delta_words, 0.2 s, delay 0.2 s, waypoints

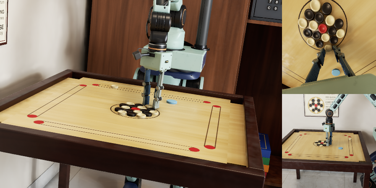R 79 404 1487, 0 100 0, -74 0 67, 34. Base. Camera 428, 3 25 97, 99 -11 0

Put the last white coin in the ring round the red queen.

R right 8 away 8 tipaway 0 open 5 B500500500
